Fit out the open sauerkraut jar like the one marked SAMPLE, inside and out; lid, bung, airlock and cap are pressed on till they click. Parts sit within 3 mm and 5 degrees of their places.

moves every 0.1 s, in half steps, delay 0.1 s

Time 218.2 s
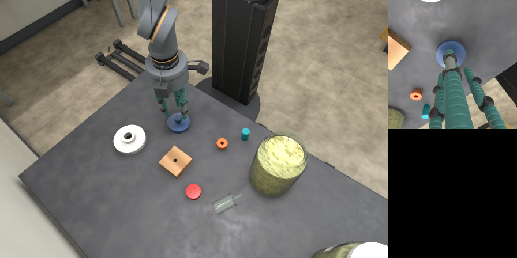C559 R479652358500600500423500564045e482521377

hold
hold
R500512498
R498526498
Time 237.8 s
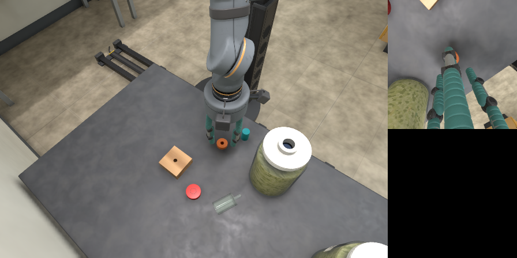C559 R513655337500600501423500564054e509529365

hold
hold
hold
R498510500
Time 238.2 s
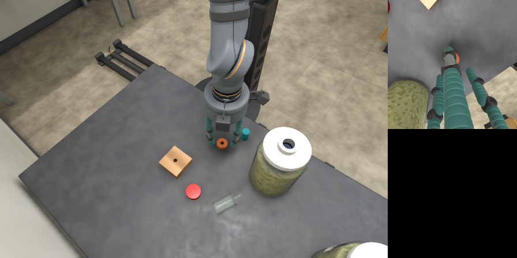C559 R513656337500600500423500564054e509529365

R496522499
R496528499
R498530500
R500526500498500502500
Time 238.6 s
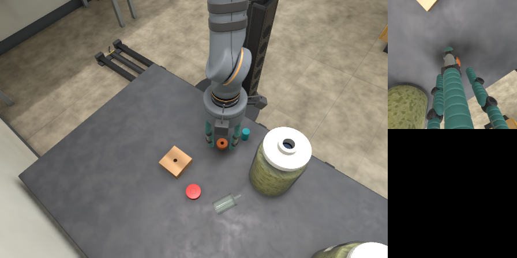C559 R512660337501600500423500564054e509533363

R502520500
R502510500
hold
hold
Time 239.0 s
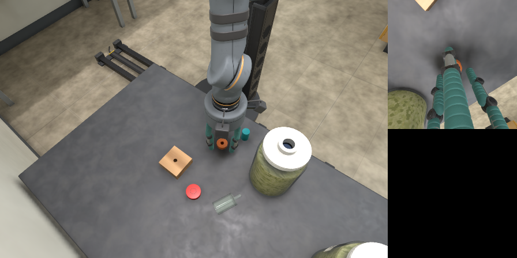C559 R512664337500600500423500564054e510536362

R500500500500500500465
hold
hold
hold
hold
